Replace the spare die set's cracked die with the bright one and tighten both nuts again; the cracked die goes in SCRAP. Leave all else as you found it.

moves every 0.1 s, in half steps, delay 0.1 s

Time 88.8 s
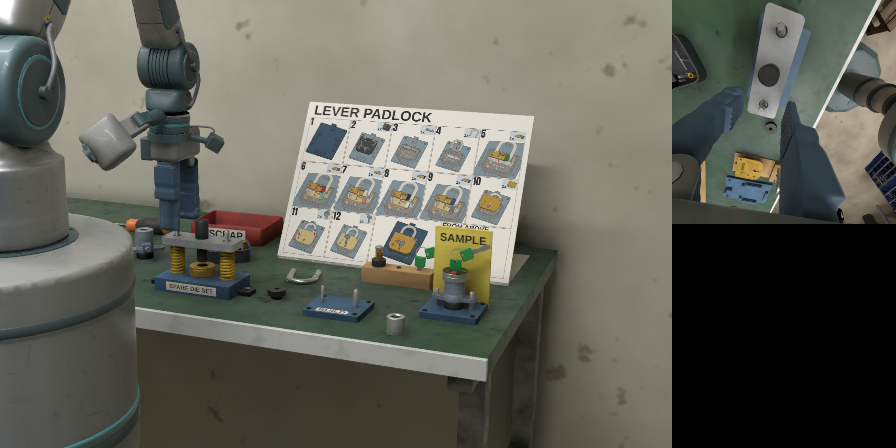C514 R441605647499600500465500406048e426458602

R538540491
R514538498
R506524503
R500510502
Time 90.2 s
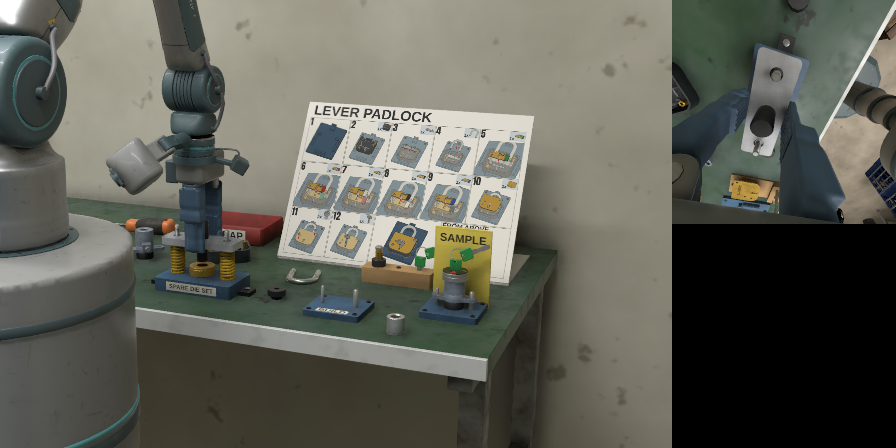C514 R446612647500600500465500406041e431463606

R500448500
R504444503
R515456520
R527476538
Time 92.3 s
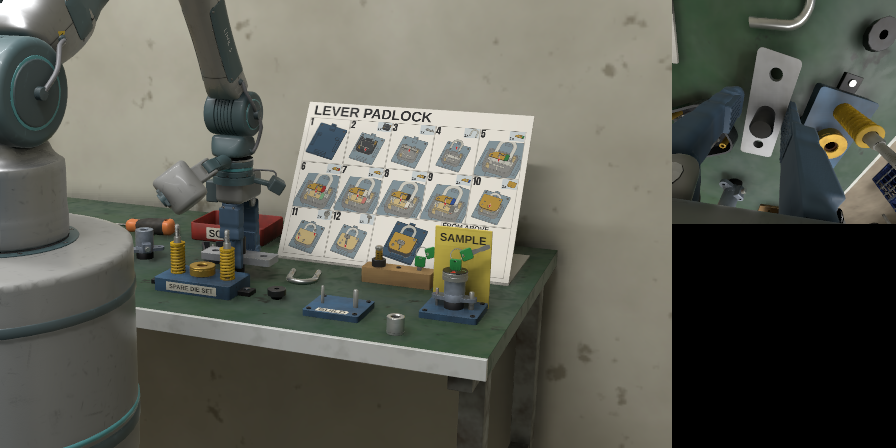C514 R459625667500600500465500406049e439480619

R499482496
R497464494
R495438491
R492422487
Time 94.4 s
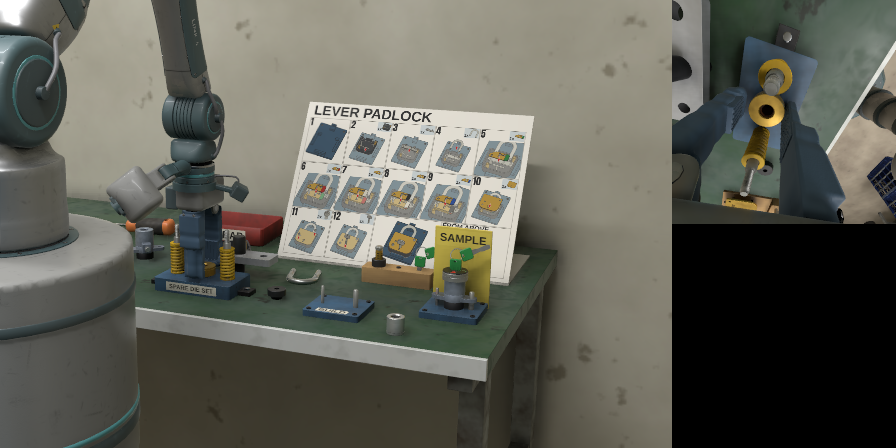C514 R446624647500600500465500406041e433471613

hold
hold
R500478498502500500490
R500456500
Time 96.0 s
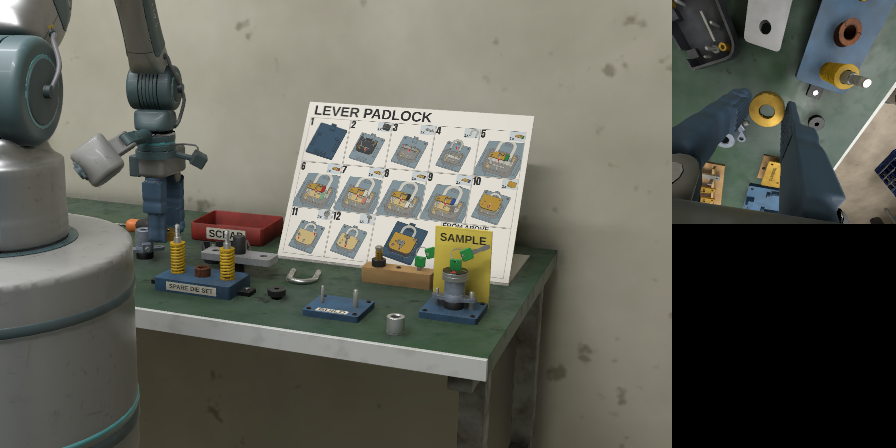C514 R425621673500600499465499406041e417476622

R494560499
R499536496
R501514496
hold
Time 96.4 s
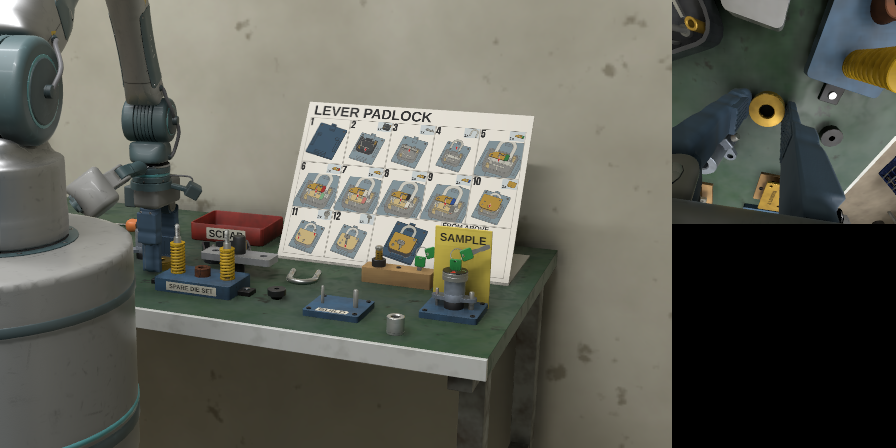C514 R424630673500600500465500406041e418482626

hold
R500498498500500500510
R500498498500500500508
hold
hold
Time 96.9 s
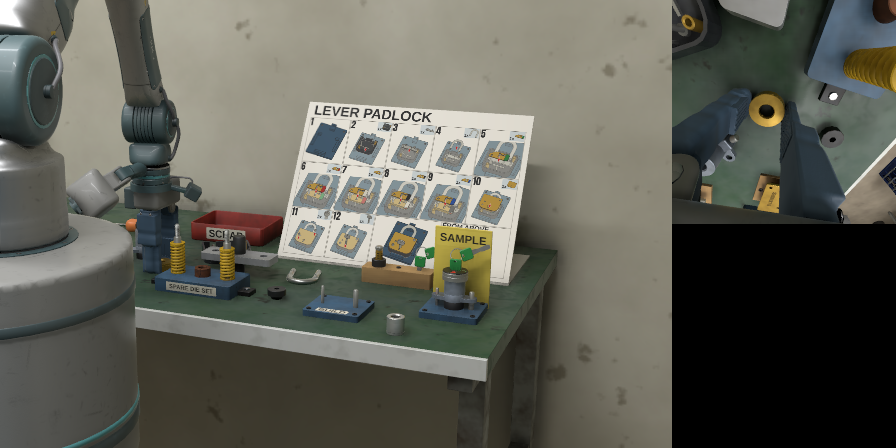C514 R424630673500600500465500406049e418482626

R501494496
R499478494
R499456492
R500426488
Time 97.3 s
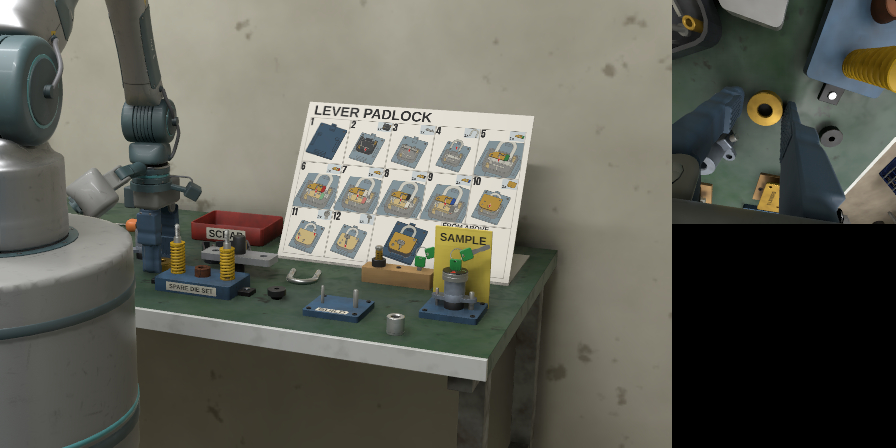C514 R424628673500600500465500406049e417479624

R502404482500500500494
R509394467
R517400450500500500489
R536420430
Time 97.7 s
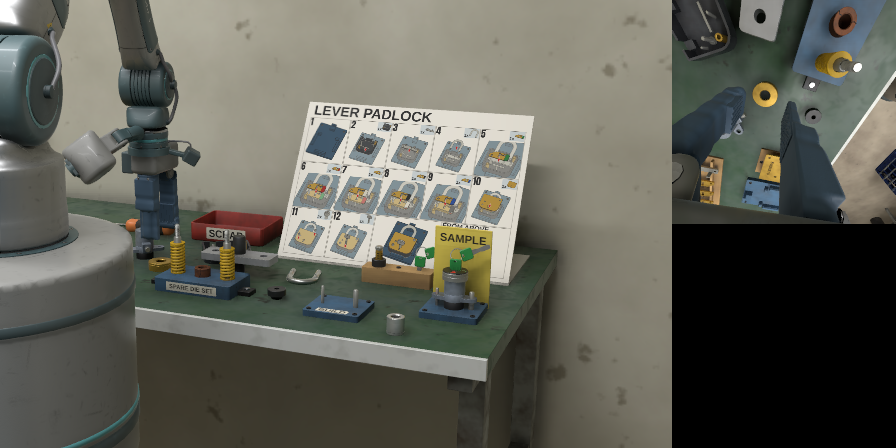C514 R425609668500600501465501406039e417464612

R554446419498500500495
R571488421
R578526432
R571564451
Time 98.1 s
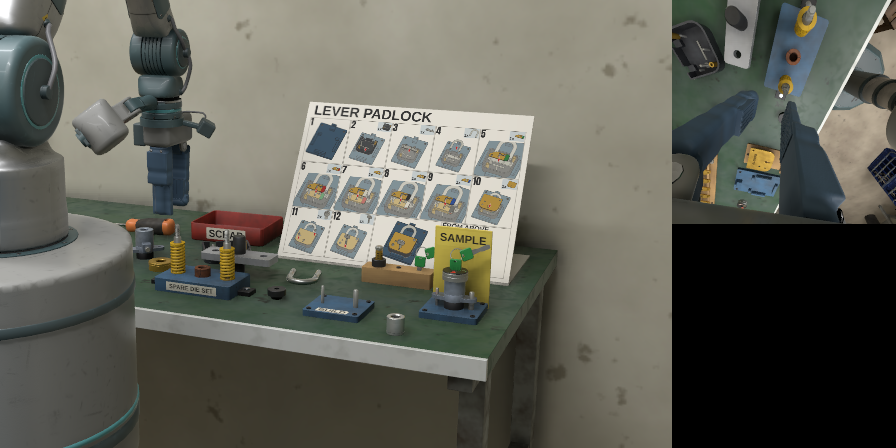C514 R436601653500600501465500406033e424458603

R555586469
R532592486
R515580496
R504554501
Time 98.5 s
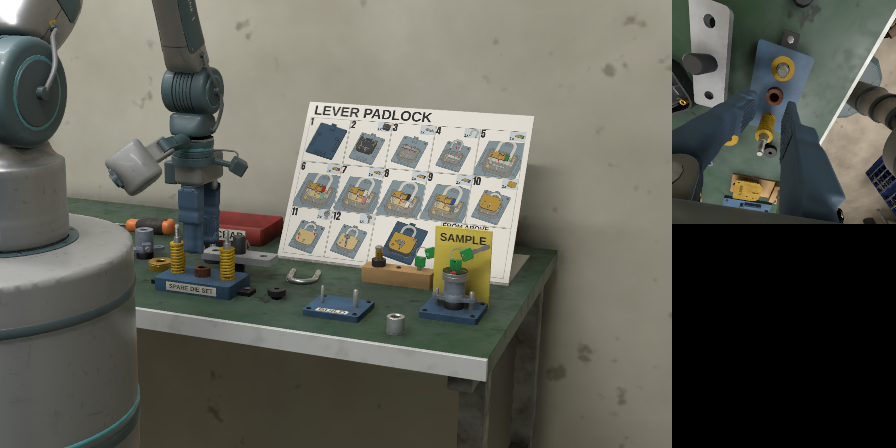C514 R446618648500600500465500406033e433469612

R502530502
R500512500
R500502500
hold
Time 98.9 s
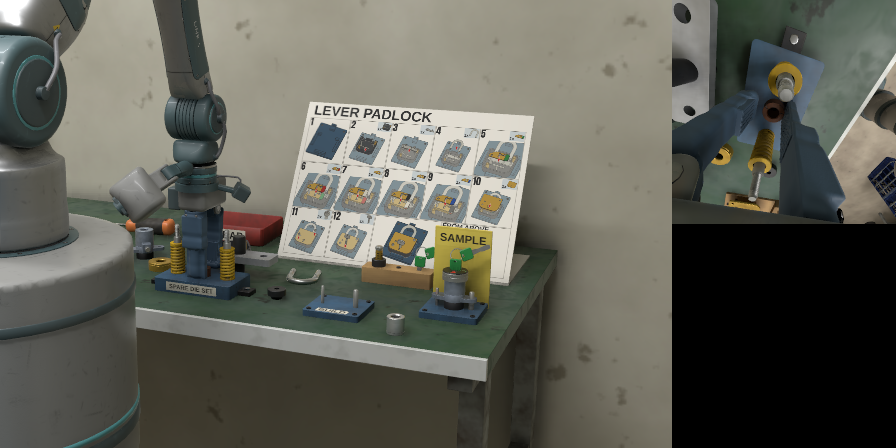C514 R446624649500600500465500406033e434472614

R500498500502500500483
R500498498
R500498498500500500500
hold
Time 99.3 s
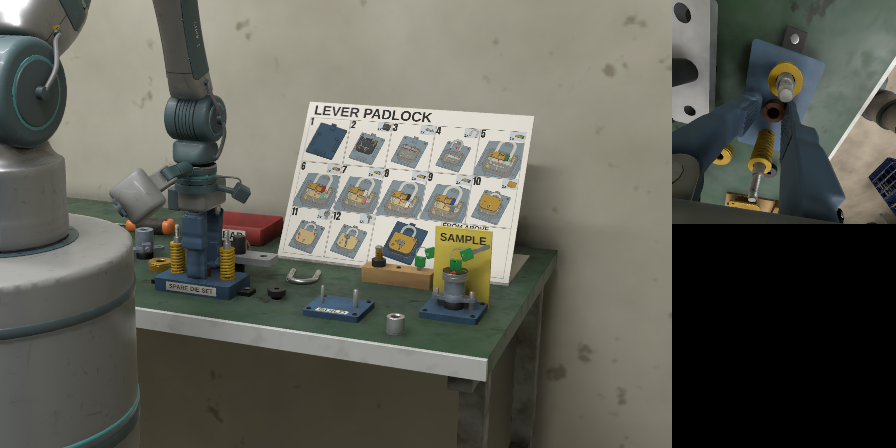C514 R446624649500600500465500406025e434472614

hold
hold
R500480498
R500460500502502500500
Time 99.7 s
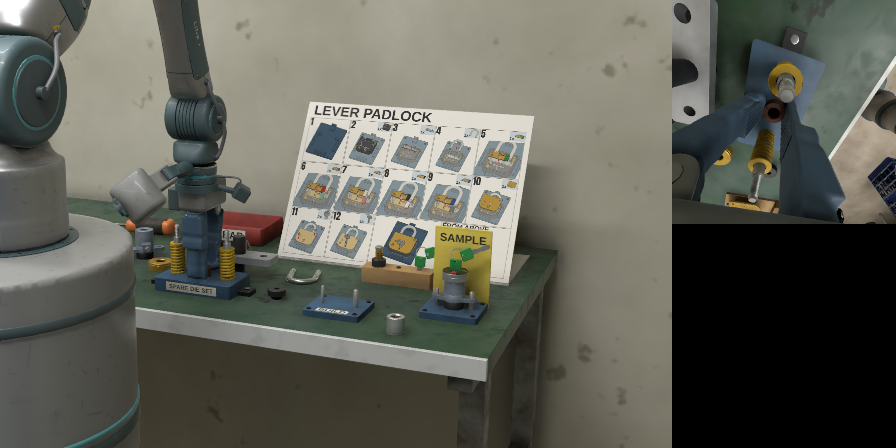C514 R447624649500600500465500406025e433471614

R505444507504510503500
R512442518508520503500
R519444535509530505500
R522450547511534506500
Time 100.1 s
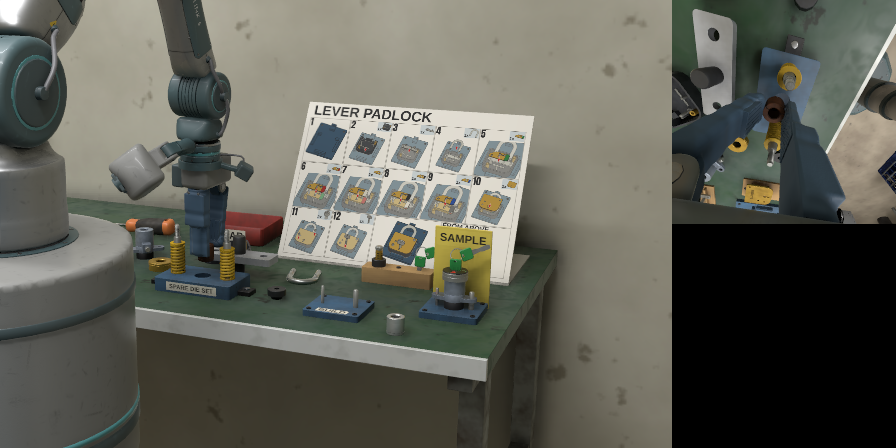C514 R448613653498600504453503412025e433465607

R522460560513536506500
R519468565515538506500
R515474567515538508500
R513478568513536508500
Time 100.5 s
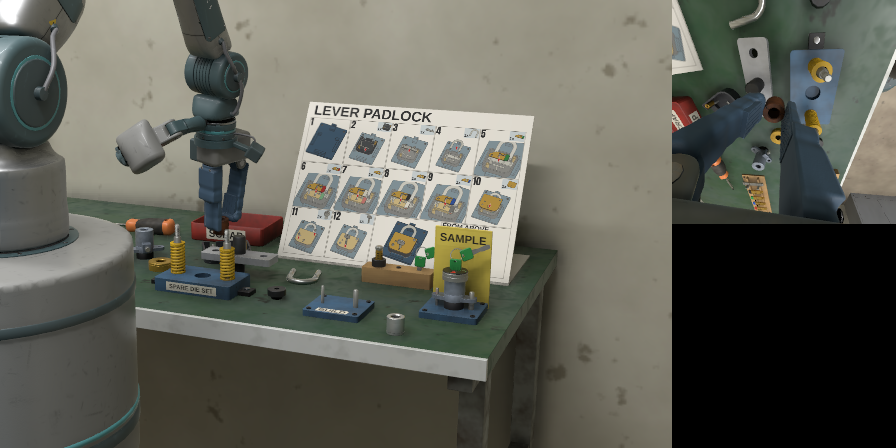C514 R452606666496599514432507427025e434464606

R513482570513536506500
R510484572513538506500
R506486572515538506500
R504488573515536506500
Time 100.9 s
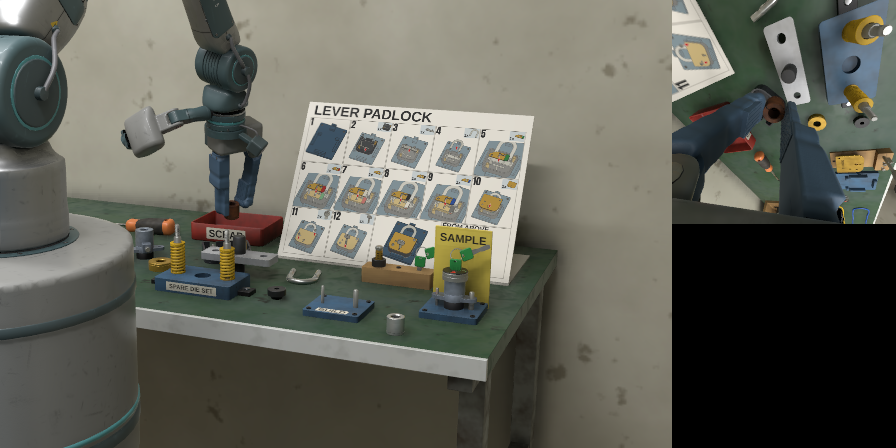C514 R454604681496597523414509449025e434467609

R502490573515536506500
R502492573513538506500
R500492573513538506500
R496492572515536506500
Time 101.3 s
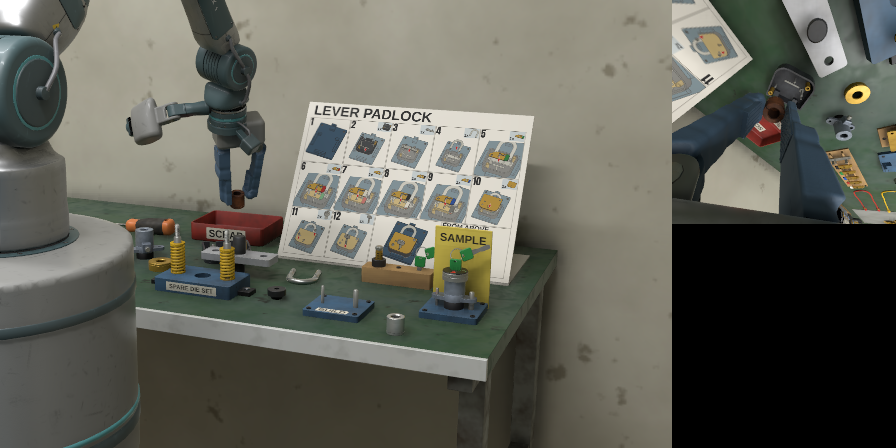C514 R455602696499595532404508474025e433471614

R494496572516536504500
R492498572515536506500
R488500571513536506500
R486502569513536506500
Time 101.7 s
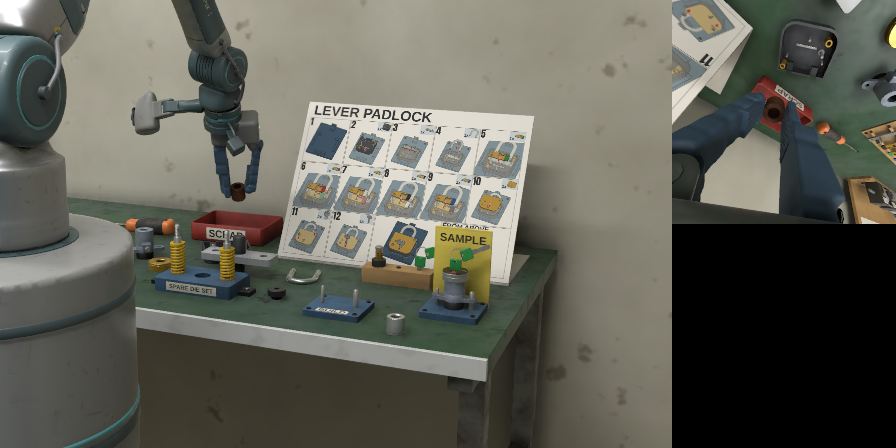C514 R453603711505591540400505500025e430477619

R483504566513536506500
R482510558513534506500
R482514544510524503500
R486518526506512501500
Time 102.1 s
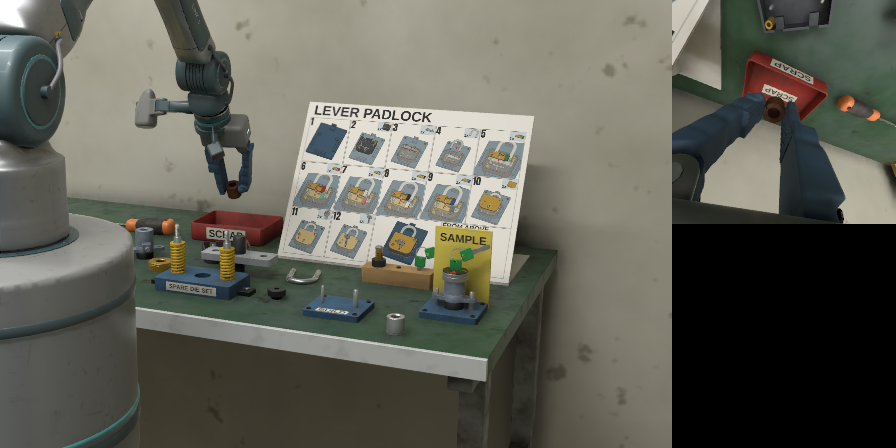C514 R449605724511589545403500523025e426484625

R492510511504504501500
hold
hold
R501496496
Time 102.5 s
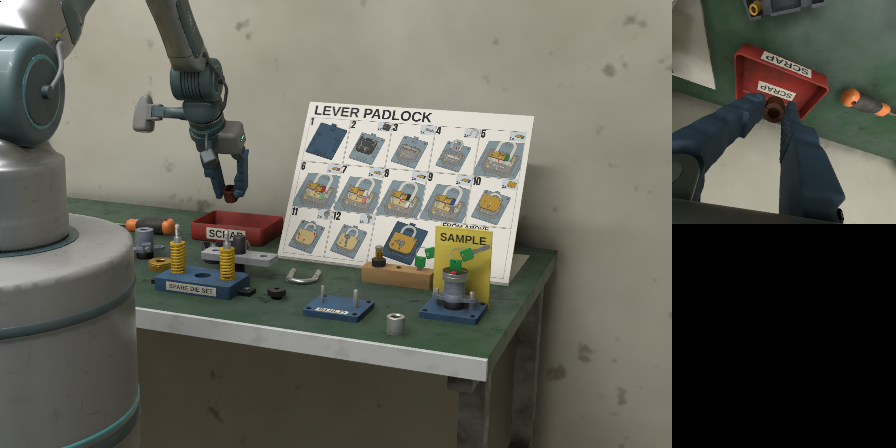C514 R448607725512588546403500525025e425485626

R500500498
R501510506
R506524517
R508544527
